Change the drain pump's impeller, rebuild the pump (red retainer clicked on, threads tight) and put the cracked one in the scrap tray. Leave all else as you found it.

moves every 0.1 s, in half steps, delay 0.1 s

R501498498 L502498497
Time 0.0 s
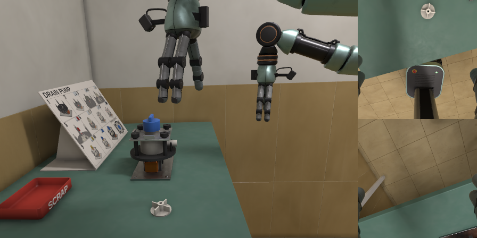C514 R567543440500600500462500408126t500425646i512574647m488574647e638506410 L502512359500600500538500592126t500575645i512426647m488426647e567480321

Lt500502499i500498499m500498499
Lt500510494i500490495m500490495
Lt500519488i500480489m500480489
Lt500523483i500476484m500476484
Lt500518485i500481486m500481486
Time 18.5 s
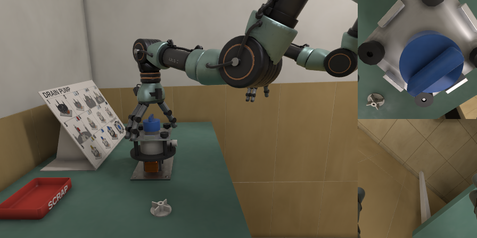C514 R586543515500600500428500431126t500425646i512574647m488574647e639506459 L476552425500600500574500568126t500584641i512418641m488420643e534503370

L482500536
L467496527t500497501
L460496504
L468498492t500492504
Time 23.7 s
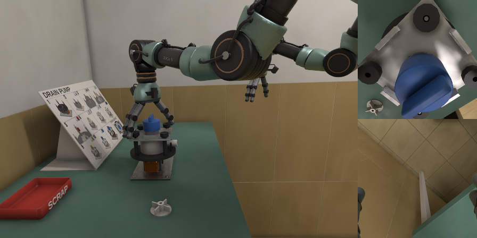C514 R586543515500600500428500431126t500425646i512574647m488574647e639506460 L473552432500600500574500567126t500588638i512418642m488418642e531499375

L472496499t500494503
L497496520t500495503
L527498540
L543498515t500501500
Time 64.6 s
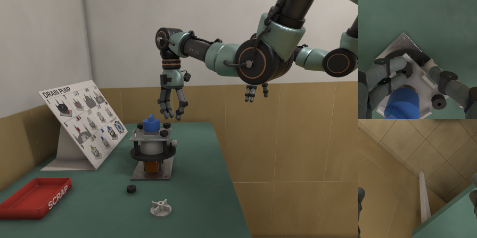C514 R585543515500600500428500431126t500425646i512574647m488574647e638506460 L491544442500600500568500427027t500523645i512479647m488479646e545501383

L478530498
L494534499
L501522498
hold
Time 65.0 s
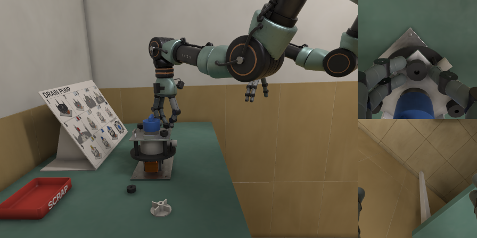C514 R585543515500600500428500431126t500425646i512574647m488574647e639506459 L487551442500600500568500427026t500523645i512479647m488480646e540500383

hold
Lm500498501
hold
Lm500497501
Lt500496500i500505500m500504500
hold
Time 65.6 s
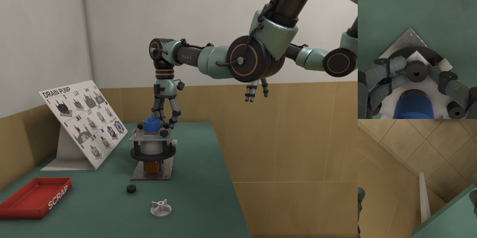C514 R585543515500600500428500431126t500425646i512574647m488574647e639506459 L487551442499600500568501427026t500523645i512479647m488480646e541500383

Lt500496500i500505500m500505500
Lt500496500i500505500m500505500
Lt500500501i500501500m500500501
Lt500494498i500504498m500504498
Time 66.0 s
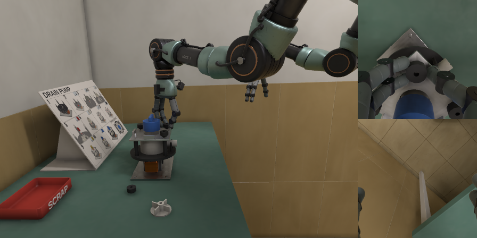C514 R585543515500600500428500431126t500425646i512574647m488574647e639506459 L487551442499600500568501427019t500519646i512483647m488483647e541500383

Lt500488495i500509496m500508496
Lt500483493i500512495m500512495
L501496498500488500500
L501494498500466500500i500512496
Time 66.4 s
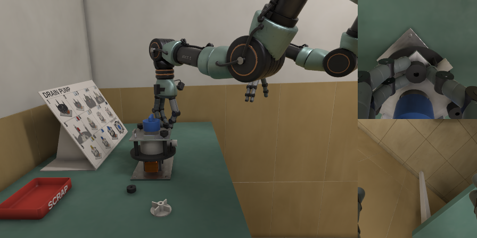C514 R585543515500600500428500431126t500425646i512574647m488574647e639506459 L487551442499600500568501427017t500518645i512484646m488484646e541500383

L501488498500450500500
L501480498500446500500
L508474498500462500500
L523468498500488500500
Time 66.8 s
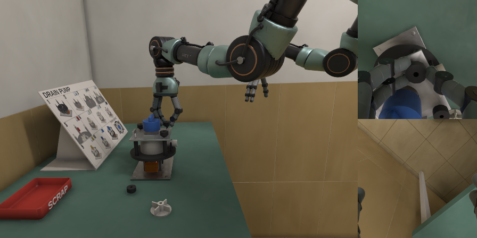C514 R585543515500600500428500431126t500425646i512574647m488574647e639506459 L487549442500600500588500452016t500517645i512484646m488484646e540500384

L538474488500508500500
L546484472500514500500
L543494446500518500500
L531500416500522500500
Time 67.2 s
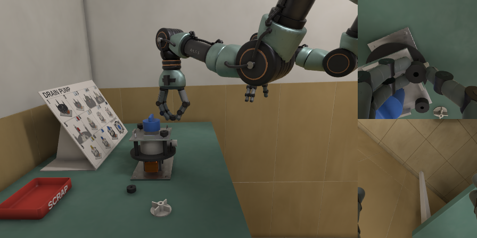C514 R585543515500600500428500431126t500425646i512574647m488574647e639506459 L494544440499600500588501453016t500517645i512484646m488484646e547503382

L523504394500524500500
L521510386500526500500
L523514387498526499500
L527518388498526499500
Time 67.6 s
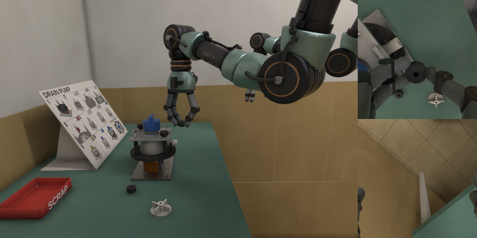C514 R585543515500600500428500431126t500425646i512574647m488574647e639506460 L500545419499600501578502438016t500517645i512484646m488484646e554510364

L526528401498520499500
L520544423498512499500
L512568446
L506592475
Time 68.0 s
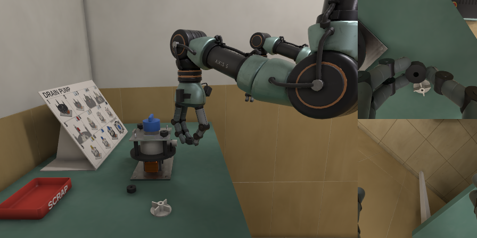C514 R585543515500600500428500431126t500425646i512574647m488574647e638506460 L505552397499600500568501427016t500517645i512484646m488484646e556511339

L504604490500500500500
L502598497
L503584499
L501558498
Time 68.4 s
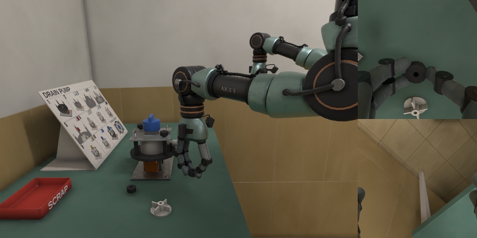C514 R585543515500600500428500431126t500425646i512574647m488574647e638506460 L506574394500600500568500426016t500517645i512484646m488484646e560511336

L501532498
L503512499
hold
L501498498
